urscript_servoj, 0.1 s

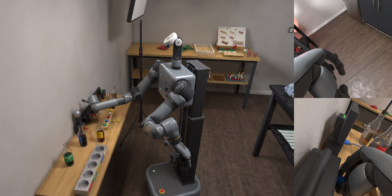R joints 37 8 -4 51 -24 -102 132, 614 -371 49, 18 -13 -97, -54 -84 2, 14, tips 16 32 123, 25 63 125, 6 61 124, -13 41 60. L joints 47 0 74 114 -70 -104 61, 258 581 250, 26 3 -96, 85 -49 22, 10, tips 17 -28 108, 26 -65 109, 6 -44 75, -13 -41 67. Torso joints 717. Base. Camera 630 1294 1084, -24 -84 -49, -96 28 1
servoj([0.6394, 0.1483, -0.0729, 0.8951, -0.4195, -1.7812, 2.3032]) # right
rq_move(219) # right
set_thumb([0.016, 0.032, 0.123]) # right
set_index([0.025, 0.063, 0.125]) # right
set_middle([0.006, 0.061, 0.124]) # right
set_ring([-0.013, 0.041, 0.060]) # right
servoj([0.8194, 0.0047, 1.2919, 1.9916, -1.2235, -1.8210, 1.0653]) # left
rq_move(229) # left
set_thumb([0.017, -0.028, 0.108]) # left
set_index([0.026, -0.065, 0.109]) # left
set_middle([0.006, -0.044, 0.075]) # left
set_ring([-0.013, -0.041, 0.067]) # left
set_torso([0.717])
set_base([0.000, 0.000, 0.0000])

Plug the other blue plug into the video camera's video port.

servoj([0.6391, 0.1491, -0.0733, 0.8954, -0.4212, -1.7787, 2.3043]) # right
rq_move(182) # right
set_thumb([0.017, 0.024, 0.123]) # right
set_index([0.026, 0.068, 0.124]) # right
set_middle([0.006, 0.070, 0.125]) # right
set_ring([-0.013, 0.041, 0.066]) # right
servoj([0.8186, 0.0055, 1.2929, 1.9923, -1.2225, -1.8205, 1.0639]) # left
set_middle([0.006, -0.044, 0.074]) # left
set_base([0.000, 0.000, 0.0002])
